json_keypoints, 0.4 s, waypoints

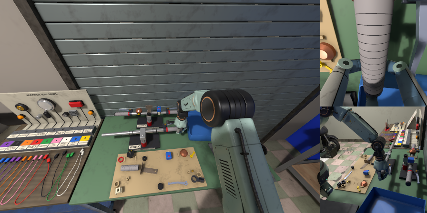R 552 51 79, 1 1 -100, 90 -43 1, 0, tips 0 -4 142, -3 6 140, -10 -1 143. Base. Camera 58 207 740, 77 -2 -64, -3 -100 0
{"arm": {"points": [551.0, 49.9, 198.9, 543.1, 55.1, 78.8, 561.1, 46.5, 78.9], "thumb": [0.0, -3.7, 141.6], "index": [-3.1, 6.2, 139.6], "middle": [-9.5, -1.3, 143.2]}, "base": [0.0, 0.0, 0.000]}

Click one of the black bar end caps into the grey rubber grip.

{"arm": {"points": [549.0, 58.2, 197.5, 541.0, 62.3, 77.4, 559.1, 53.6, 77.5], "thumb": [0.0, -0.9, 138.4], "index": [-4.0, -3.7, 135.5], "middle": [5.5, -3.2, 135.3]}, "base": [0.0, 0.1, 0.000]}
